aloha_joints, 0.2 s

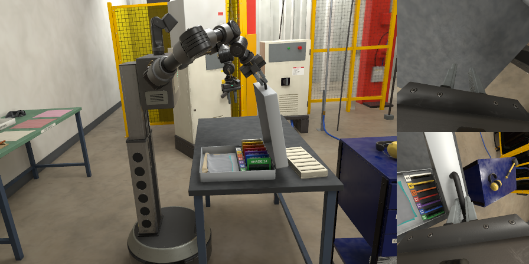R joints 127 51 -106 115 -67 2 63, 579 -288 431, 56 20 -81, 82 0 57, 12. L joints 111 23 -110 121 -71 6 111, 461 159 242, 8 0 -100, -96 -26 -8, 28. Torso joints 794. Base. Camera 341 -1725 662, -6 95 -31, 100 4 -6
[1.934, 0.401, -1.919, 2.113, -1.242, 0.103, 1.945, 0.25, 2.224, 0.886, -1.841, 1.999, -1.163, 0.028, 1.101, 0.11, 0.794, 0.000, 0.000, 0.000]

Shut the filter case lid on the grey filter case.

[1.934, 0.400, -1.919, 2.113, -1.242, 0.104, 1.945, 0.25, 2.240, 0.932, -1.825, 2.115, -1.182, 0.002, 1.169, 0.08, 0.794, 0.000, 0.000, 0.001]
